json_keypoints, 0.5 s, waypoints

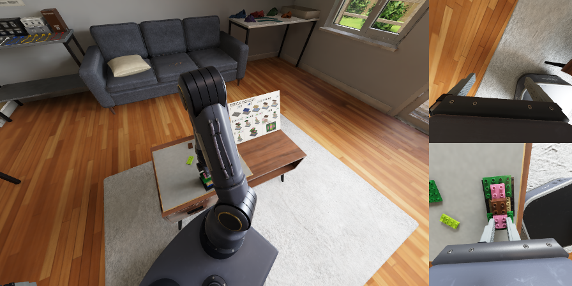R 297 -306 543, 0 0 -100, -94 34 0, 24. L 421 437 597, 0 0 -100, 0 -100 0, 110. Base. Head -49 50. Camera 23 -57 1244, 42 -48 -77, -75 -66 0
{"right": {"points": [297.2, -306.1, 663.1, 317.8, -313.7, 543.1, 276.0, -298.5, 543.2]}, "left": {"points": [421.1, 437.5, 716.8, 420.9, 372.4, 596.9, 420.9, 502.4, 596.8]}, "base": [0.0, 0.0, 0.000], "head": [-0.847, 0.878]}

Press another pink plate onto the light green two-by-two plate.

{"right": {"points": [297.1, -306.1, 654.9, 306.3, -309.5, 534.9, 287.1, -302.5, 535.0]}, "left": {"points": [421.2, 437.4, 716.9, 420.9, 372.3, 596.9, 420.9, 502.3, 596.8]}, "base": [0.1, 0.2, 0.000]}
